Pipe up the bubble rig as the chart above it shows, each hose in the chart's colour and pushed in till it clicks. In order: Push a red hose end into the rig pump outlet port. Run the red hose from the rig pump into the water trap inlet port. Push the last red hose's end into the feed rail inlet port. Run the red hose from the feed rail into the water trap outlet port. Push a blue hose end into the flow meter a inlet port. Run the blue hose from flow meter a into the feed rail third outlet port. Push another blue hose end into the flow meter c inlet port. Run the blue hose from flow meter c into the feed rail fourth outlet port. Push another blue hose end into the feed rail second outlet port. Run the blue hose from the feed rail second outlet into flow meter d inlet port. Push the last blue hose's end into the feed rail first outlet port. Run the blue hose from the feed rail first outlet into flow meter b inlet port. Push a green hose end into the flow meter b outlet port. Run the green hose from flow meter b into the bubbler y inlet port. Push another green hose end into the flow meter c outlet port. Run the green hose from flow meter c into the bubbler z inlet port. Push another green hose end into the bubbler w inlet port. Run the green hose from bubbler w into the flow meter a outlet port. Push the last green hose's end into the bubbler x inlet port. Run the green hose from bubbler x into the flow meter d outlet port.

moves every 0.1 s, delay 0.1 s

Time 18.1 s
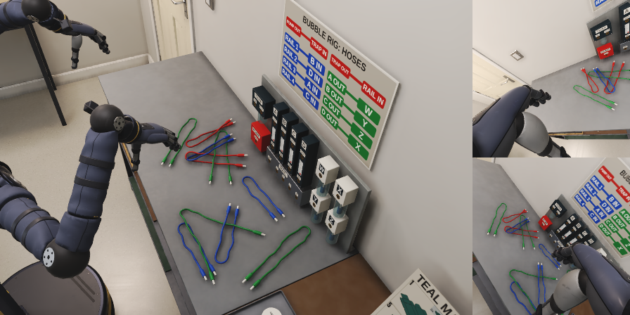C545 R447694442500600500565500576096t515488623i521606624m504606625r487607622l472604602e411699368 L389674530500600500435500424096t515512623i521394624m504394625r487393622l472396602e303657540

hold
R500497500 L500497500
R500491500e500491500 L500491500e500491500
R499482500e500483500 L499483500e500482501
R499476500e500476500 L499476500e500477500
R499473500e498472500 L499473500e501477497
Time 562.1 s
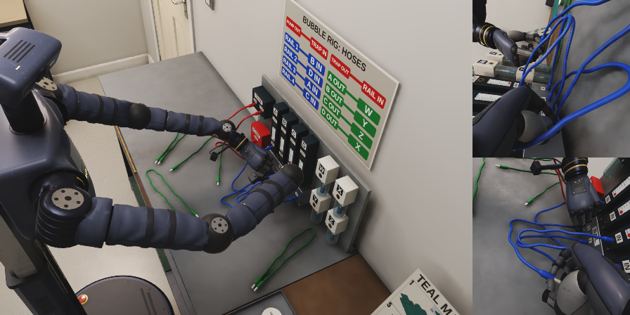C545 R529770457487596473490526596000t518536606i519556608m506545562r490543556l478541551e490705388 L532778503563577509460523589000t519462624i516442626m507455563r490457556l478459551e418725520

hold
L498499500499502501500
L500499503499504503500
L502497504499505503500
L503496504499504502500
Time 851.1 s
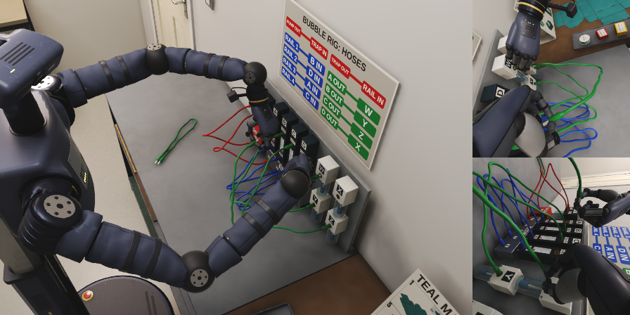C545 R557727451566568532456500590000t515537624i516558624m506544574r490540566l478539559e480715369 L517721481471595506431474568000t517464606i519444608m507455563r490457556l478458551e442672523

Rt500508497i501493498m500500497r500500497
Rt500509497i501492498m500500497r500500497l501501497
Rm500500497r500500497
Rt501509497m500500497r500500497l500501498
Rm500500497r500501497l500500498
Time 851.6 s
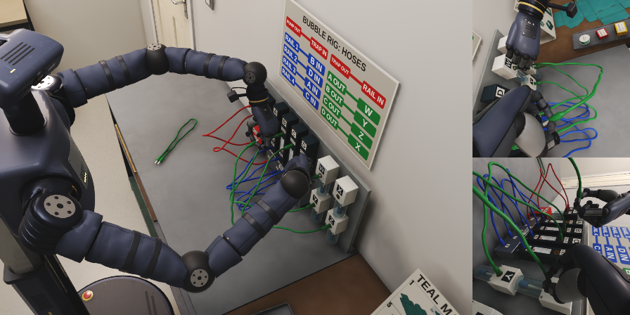C545 R557727451566568532456500590000t515538624i516556625m507544568r490540560l479540554e480715368 L517721481471595506431474568000t517464606i519444608m507455563r490457556l478458551e442672523

Ri501492497m500500497l500500498
Rm500500497r500501498l500501498
Rt501514496i502489496
R502500501t502518493i503485494r500501500
R503500501t502519493i503484494m500500501l500500501
R504500502t502520492i503482492m500500502r500500501
R505501502t501521492i502481492
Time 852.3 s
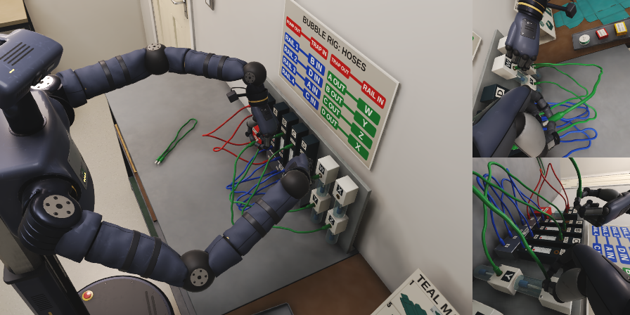C545 R557727452566568532456500590000t516538624i517556625m507544565r490542558l478541553e480715369 L517721481471595506431475568000t517464606i519444608m507455563r490457556l478458551e442672523

R505501502t501522491i502480491l501499501
R506500502t502523490i504479491
Rt502524490i503478490
Rt500525489i501477489
Rt502526488i503476488
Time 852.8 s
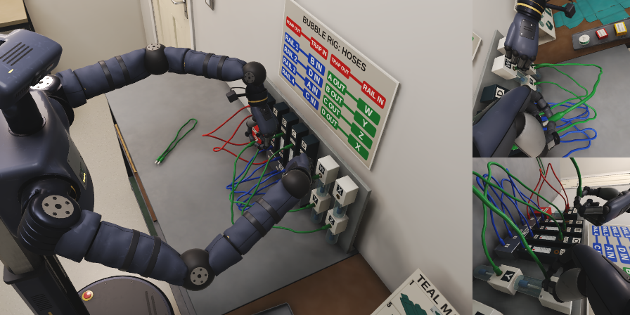C545 R557727452566568532456500590000t517539624i518556625m507544566r490541559l479540554e481715369 L517721481471596506431475568000t517464606i519444608m507455563r490457556l478458551e442672523

Rt502527487i503475487
Rt502528487i504474487m500500499r499501500l500501499
R506501503t503529486i505473486r499501499
R507501503t503530485
R507500503t503531485i505471485
Rt504532484i506471484
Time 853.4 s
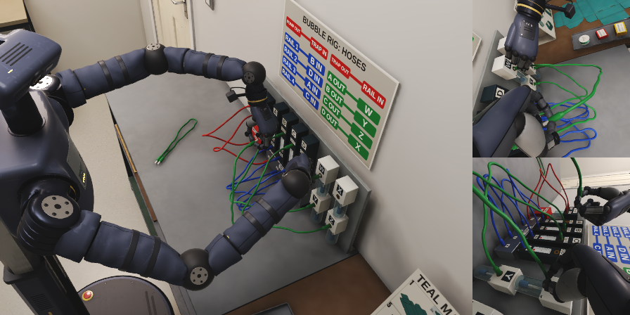C545 R557727452565569532456500590000t516539624i516556625m507544565r490542558l478541553e481715370 L516721481471596506431475568000t517464606i519444608m507455563r490457556l478458551e442672523

Rt504533483i506470483m500501499
Rt504534482i506469482r500500499l500500499
Ri506468481
R508500502t504535481i506467481m500500499r500501499
R510500502t504536480i507466480
R511500503t505537479i507465479
R511500504t505538478i507464478m500500499r500500499
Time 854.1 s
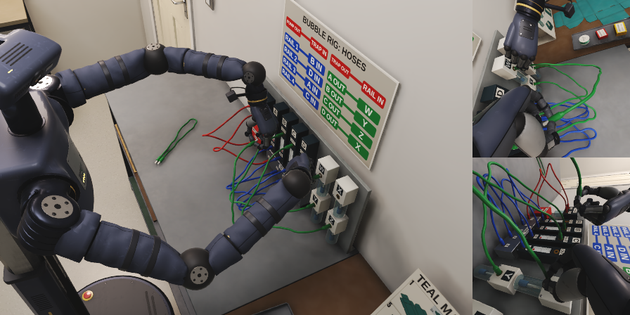C545 R558726451565569532456500590000t516539624i517556625m507545564r490543557l478541552e481714370 L516721481471596506431475568000t517464606i519444608m507455563r490457556l478458551e442672523

R513500504l500501499
R514501505
R513502505
R512501504
hold
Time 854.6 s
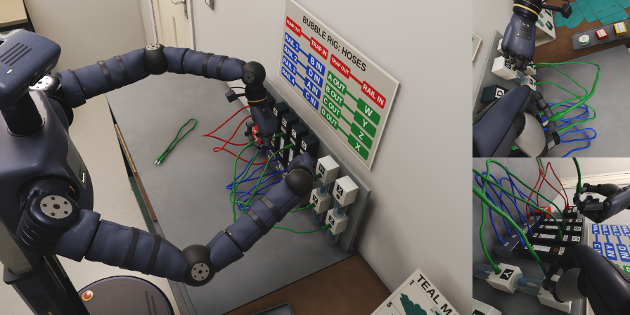C545 R559726452565569532456500590000t516539624i517556625m507545563r490543556l478542551e482713372 L516721481471596507431475568000t517464606i519444608m507455563r490457556l478458551e442672523

hold
hold
hold
hold
R505501501
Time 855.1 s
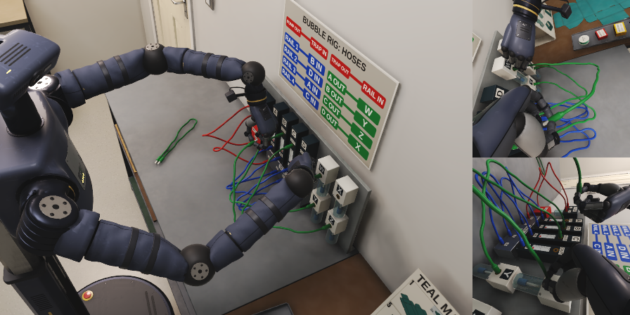C545 R559726452565569532456500590000t516539624i517556625m507545563r490543556l478542551e482713372 L516720481471596507431475568000t517464606i519444608m507455563r490457556l478458551e442672523

R499501499t503532483i505469483m500500501r500500501l501499501
R498502499t501513494i502486494m500499505r500499502l501498504
R497501499t499494500i499504500m499499509r500499505l501498507
Rt499489501i498509501m499499505r500498508l500499504
R497499499t499488501i498511501m500500502
